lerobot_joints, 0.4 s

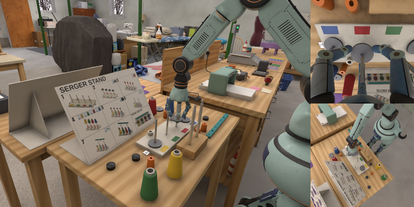R joints -10 31 108 -1 34 -53, 453 90 76, 0 1 -100, 44 90 1, 53, tips 0 -35 146, 30 17 146, -30 16 146. Torso joints 279. Camera 38 811 505, 55 -73 -41, -78 -62 5
{"j1.pos": -10.4, "j2.pos": 31.0, "j3.pos": 107.9, "j4.pos": -1.1, "j5.pos": 33.5, "j6.pos": -52.7, "grip.pos": 37, "thumb_x.pos": 0.0, "thumb_y.pos": -34.9, "thumb_z.pos": 146.4, "index_x.pos": 30.1, "index_y.pos": 16.9, "index_z.pos": 146.2, "middle_x.pos": -30.1, "middle_y.pos": 16.4, "middle_z.pos": 146.2, "t1.pos": 279.5}

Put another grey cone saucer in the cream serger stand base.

{"j1.pos": -10.3, "j2.pos": 33.7, "j3.pos": 108.0, "j4.pos": -1.2, "j5.pos": 30.5, "j6.pos": -52.6, "grip.pos": 37, "thumb_x.pos": 0.0, "thumb_y.pos": -34.9, "thumb_z.pos": 146.4, "index_x.pos": 30.2, "index_y.pos": 16.9, "index_z.pos": 146.2, "middle_x.pos": -30.2, "middle_y.pos": 16.9, "middle_z.pos": 146.2, "t1.pos": 279.5}
